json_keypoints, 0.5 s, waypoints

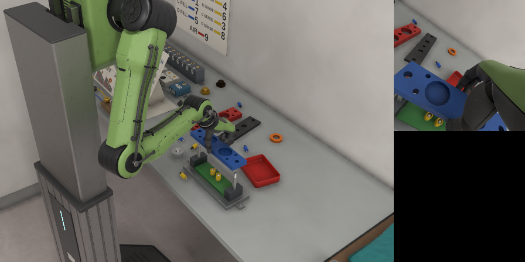R 306 -197 169, -1 3 -100, 99 -15 -2, 52, tips 15 13 124, 24 80 125, 6 80 125, -10 43 56. Base. Camera -546 -959 1085, 56 57 -60, 72 -69 2
{"arm": {"points": [307.7, -199.8, 289.2, 270.5, -191.3, 169.8, 341.9, -202.0, 168.7], "thumb": [14.7, 12.8, 124.5], "index": [23.9, 79.9, 125.4], "middle": [6.2, 80.1, 125.4], "ring": [-9.9, 43.3, 56.0]}, "base": [0.0, 0.0, 0.000]}

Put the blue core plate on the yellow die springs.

{"arm": {"points": [304.0, -196.5, 266.1, 275.1, -188.7, 146.4, 331.9, -196.5, 145.9], "thumb": [16.8, 41.6, 118.5], "index": [22.8, 66.2, 123.3], "middle": [5.8, 66.4, 122.3], "ring": [-9.9, 42.8, 55.9]}}
